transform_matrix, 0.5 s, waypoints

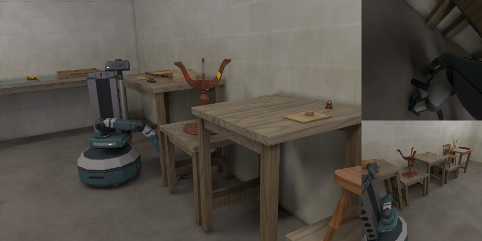R -18 664 -3, 0 0 -100, -10 100 0, 27, tips 17 18 106, 16 76 108, 6 44 74. Base. Camera 2305 1121 1154, -95 -18 -26, -17 98 -6
matrix: -0.995 -0.097 0.002 -0.018 -0.097 0.995 0.002 0.664 -0.002 0.001 -1.000 -0.003; gripper: 0.027; thumb: 0.017 0.018 0.106; index: 0.016 0.076 0.108; middle: 0.006 0.044 0.074
base: 0.000 0.000 0.000

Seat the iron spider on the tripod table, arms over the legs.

matrix: -0.995 -0.098 0.002 -0.020 -0.098 0.995 0.001 0.675 -0.002 0.001 -1.000 -0.003; index: 0.015 0.077 0.109
